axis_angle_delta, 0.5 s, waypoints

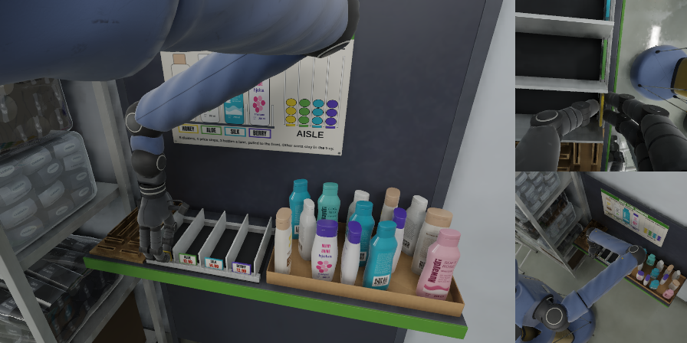R 626 -1 46, -4 1 -100, -100 0 4, 5, tips 0 -15 176, 15 13 178, -15 13 178. Base. Camera 59 -416 605, 87 23 -45, 24 -97 -2

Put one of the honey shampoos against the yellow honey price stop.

position: 0.0 0.0 0.0; gripper: 6.0; thumb: 0.0 -2.7 0.0; index: 0.0 2.7 0.0; middle: 0.0 2.8 0.0
base: 0.0 0.0 0.0
